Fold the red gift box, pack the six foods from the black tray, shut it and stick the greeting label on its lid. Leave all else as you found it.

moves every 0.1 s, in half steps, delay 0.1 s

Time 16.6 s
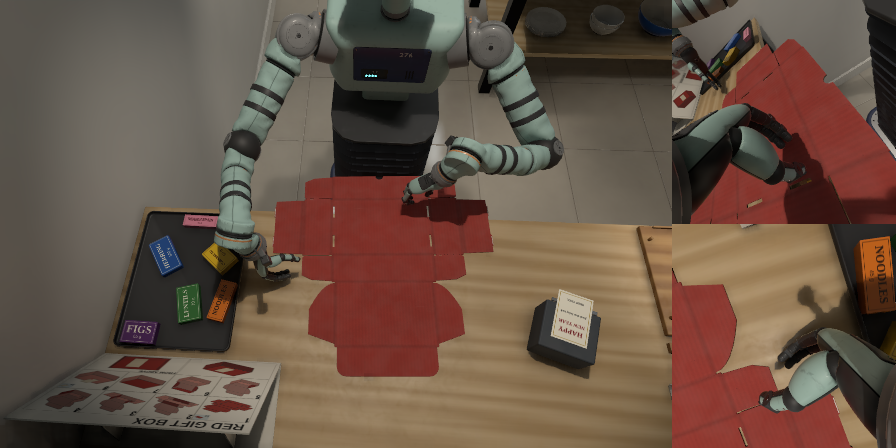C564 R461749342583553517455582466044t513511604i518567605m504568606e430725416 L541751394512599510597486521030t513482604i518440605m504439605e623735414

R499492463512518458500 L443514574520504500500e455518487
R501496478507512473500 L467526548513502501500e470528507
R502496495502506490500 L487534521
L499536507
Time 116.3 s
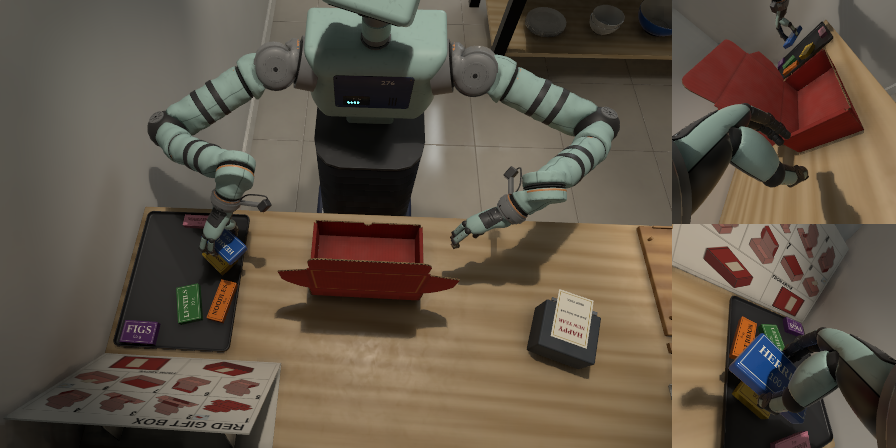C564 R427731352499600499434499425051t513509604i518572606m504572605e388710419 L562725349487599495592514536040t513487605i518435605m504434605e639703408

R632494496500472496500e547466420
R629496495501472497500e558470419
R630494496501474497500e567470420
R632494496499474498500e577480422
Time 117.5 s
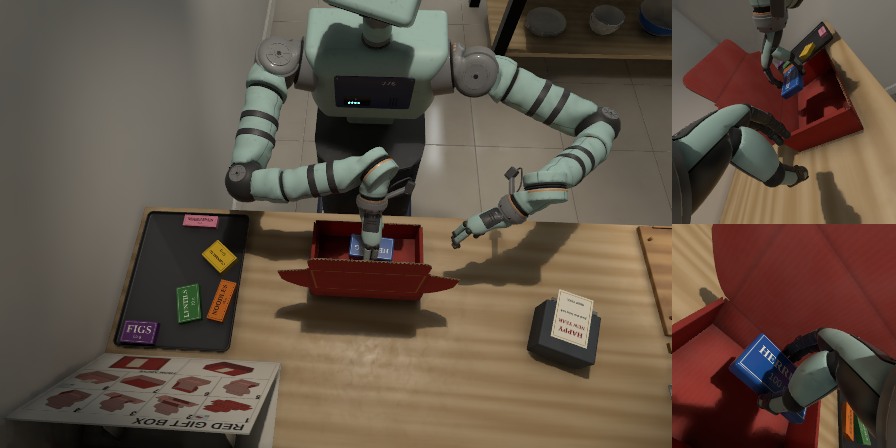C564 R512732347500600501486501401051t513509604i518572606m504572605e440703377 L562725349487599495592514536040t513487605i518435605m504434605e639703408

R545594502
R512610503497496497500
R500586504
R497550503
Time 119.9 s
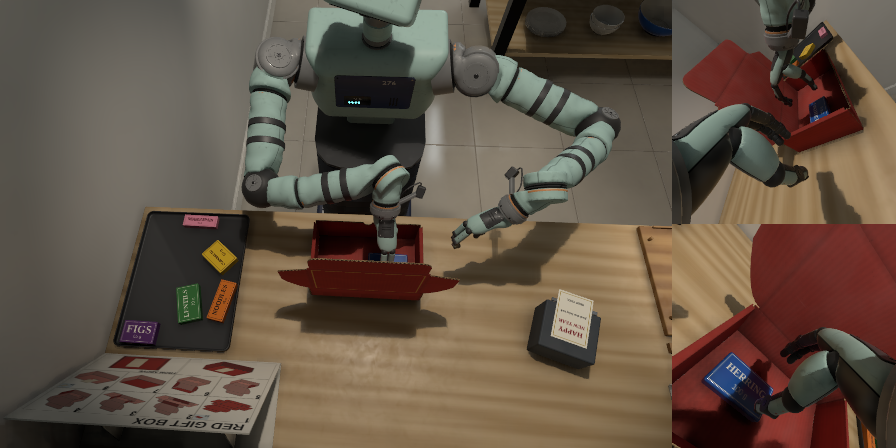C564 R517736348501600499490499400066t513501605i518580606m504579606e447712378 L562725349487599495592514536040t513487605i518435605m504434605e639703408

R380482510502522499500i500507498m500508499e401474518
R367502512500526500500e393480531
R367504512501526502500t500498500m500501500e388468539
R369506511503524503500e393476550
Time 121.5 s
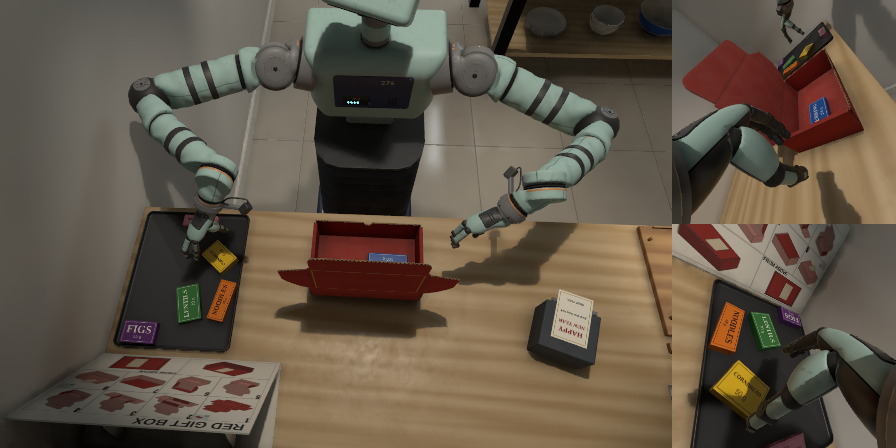C564 R413736354500600500430500428081t513489603i518585605m504590605e382693430 L562725350487599495592514536040t513487605i518435605m504434605e639703408

R503498501500500500500
hold
R501502502t500503501i500499500m500497500
R503534501500502500500t500505501i500497500m500494500
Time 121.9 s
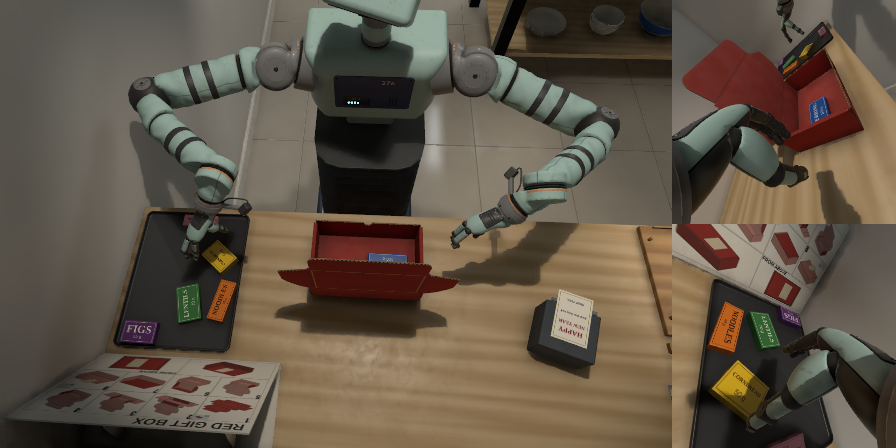C564 R413737354500600500430500428081t513490603i518584606m504589605e381694430 L562725349487599495592514536040t513487605i518435605m504434605e639703408

R505566502500504500500
R505572502t500505501i500501499m500494500
R503562501t500506500i500503498m500494500
R502552504m500494500
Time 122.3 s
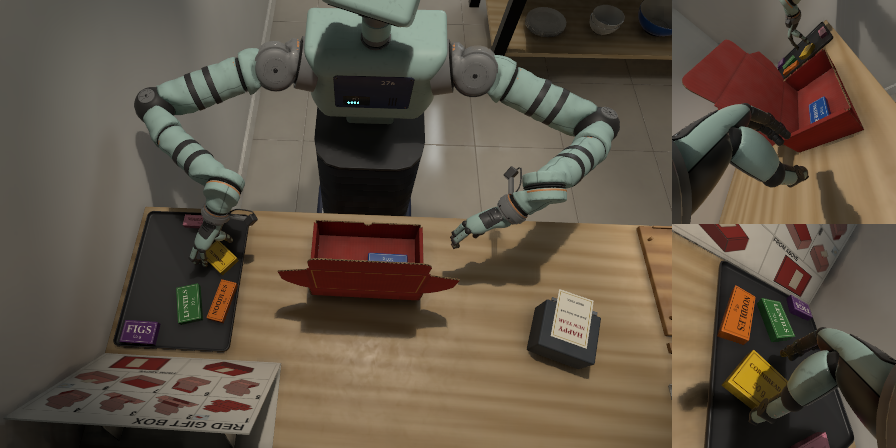C564 R414750354500600500429500429073t513495605i517579607m504582605e382700429 L562725349487599495592514536040t513487605i518435605m504434605e639703408

R502540504t500504500i500508498m500495500
R501522502t499505500m500495500
Rt499505500m500495500
R501498502t500505500m500495500
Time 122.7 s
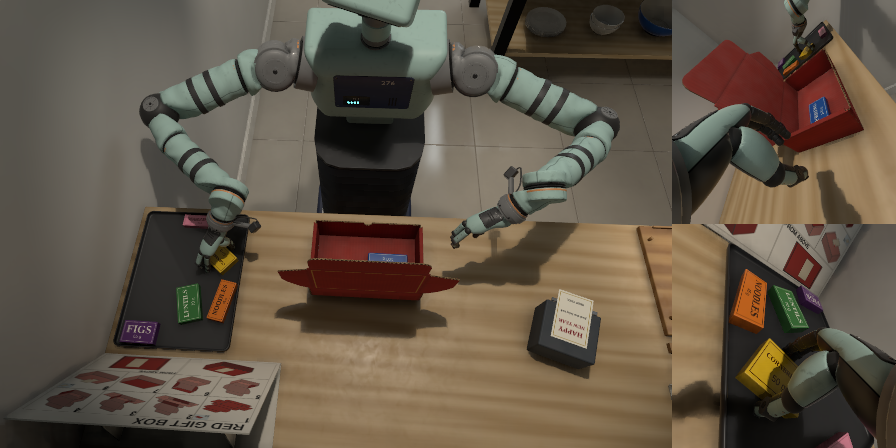C564 R414758354500600500429500429066t513502605i517586605m504576605e383706429 L562725350487599495592514536040t513487605i518435605m504434605e639703408

Rt500504500m500495500
Rt500505500m500495500
Rm500495500
Rt500503500i500498501m500499500
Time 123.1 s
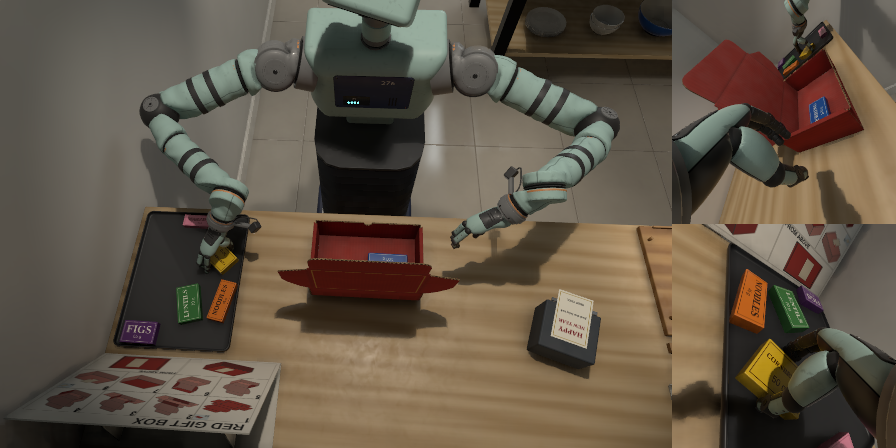C564 R414758354500600500429500429060t513506605i517587605m504571605e383706429 L562725349487599495592514536040t513487605i518435605m504434605e639703408

Rt500510500i500493502m500497500
Rt501518499i500489503m500495499
Rt501519498i500489502m500493499
Ri500491501m500490498
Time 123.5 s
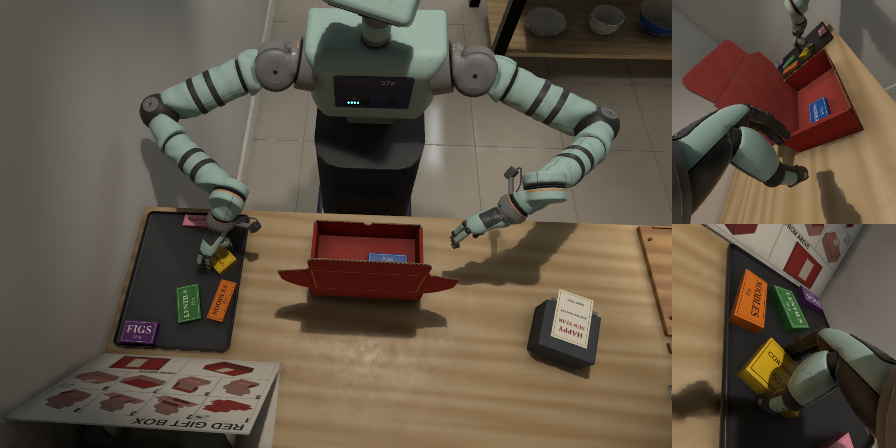C564 R414758354500600500429500429053t514510605i517579607m503573605e383706429 L562725349487599495592514536040t513487605i518435605m504434605e639703408

Rm500486498
Rt499516497
hold
hold
R503496501
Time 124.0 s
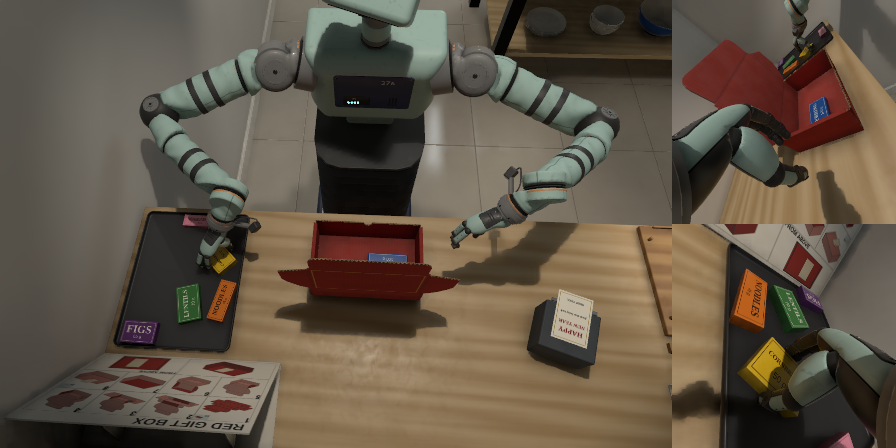C564 R414758354500600500429500429050t514511604i517575607m503573605e383706429 L562725349487599495592514536040t513487605i518435605m504434605e639703408

hold
hold
hold
R501444502
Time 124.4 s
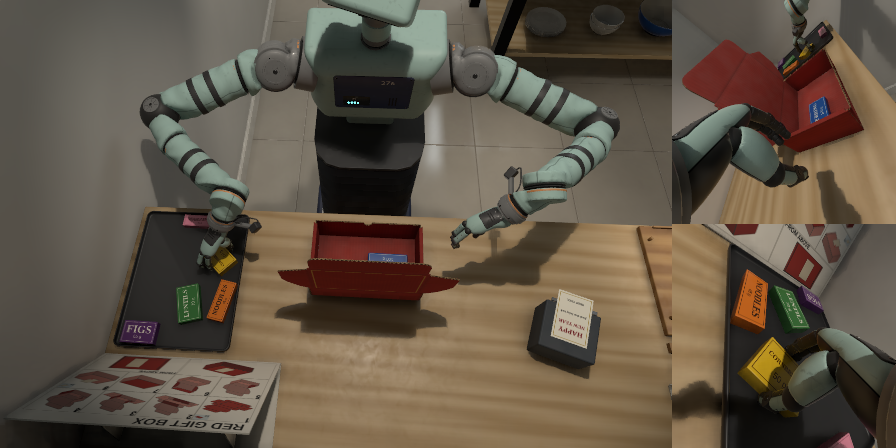C564 R414758354500600500429500429050t514511604i517575607m503573605e383706429 L562725349487599495592514536040t513487605i518435605m504434605e639703408

R503392503
R516378502500498500500
R535388500500494500500
R572428498502482499500t498517498
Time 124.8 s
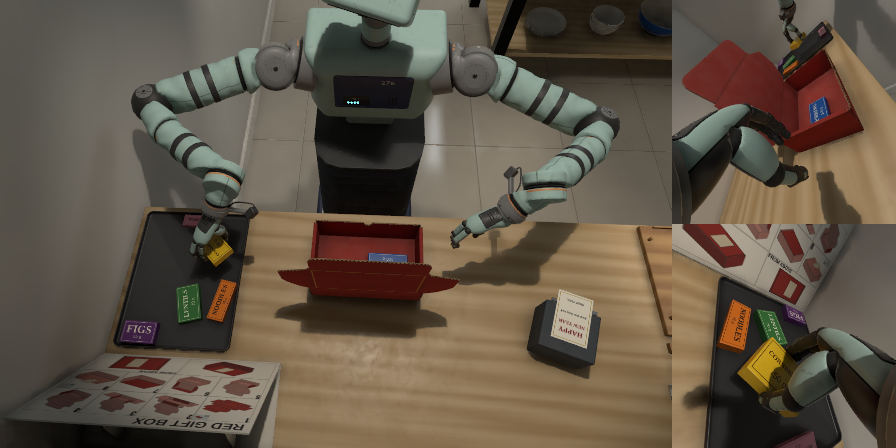C564 R417737354500600499430500428050t514511604i517575607m503573605e382696428 L562725350487599495592514536040t513487605i518435605m504434605e639703408

R605470494502470499500
R621490492500468500500
R624494493500468500500e548530417
R623494495500466500500e556528420
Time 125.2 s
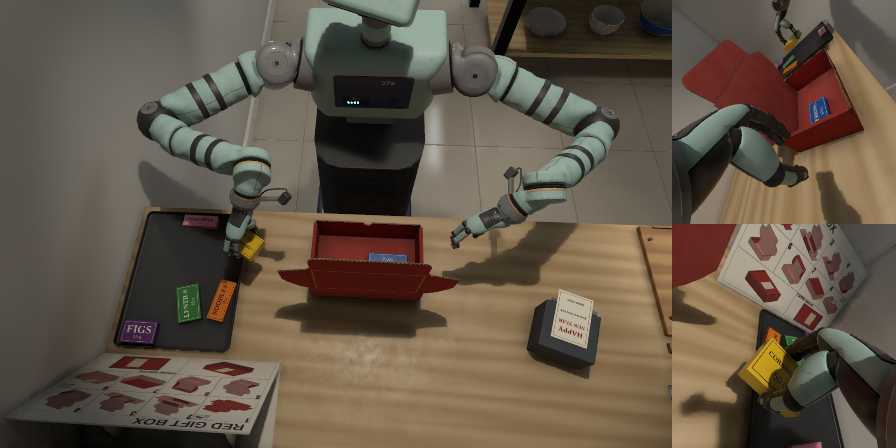C564 R440731352500600500447500415050t512511605i517575607m503573605e388696415 L562725349487599495592514536040t513487605i518435605m504434605e639703408

R621494496499468498500e562524424
R621496496499468498500e569522425
R623498495499468498500e577520428
R623496495499468498500e583522436
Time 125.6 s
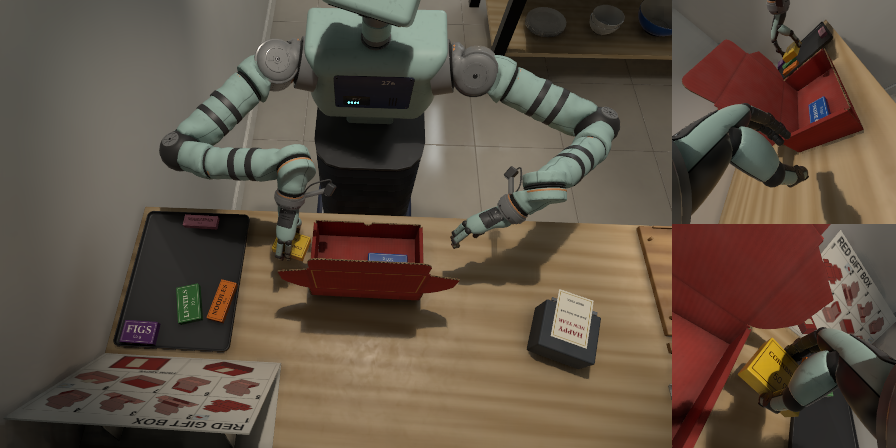C564 R470731350500600500472500404050t512511605i517575607m503573605e406702393 L562725350487599495592514536040t513487605i518435605m504434605e639703408

R618502495499468498500e584528447
R595536497499474498500e571554468
R567572498499482498500e552582494
R533598500499490498500
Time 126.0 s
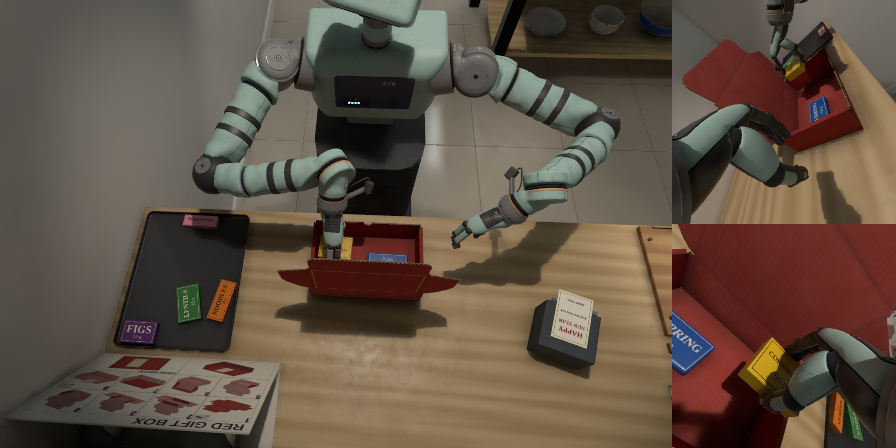C564 R491737349499600500490500400050t512511605i517575607m503573605e420708385 L562725349487599495592514536040t513487605i518435605m504434605e639703408

R506606504
R495582504
R495550502499500498500
R496524502
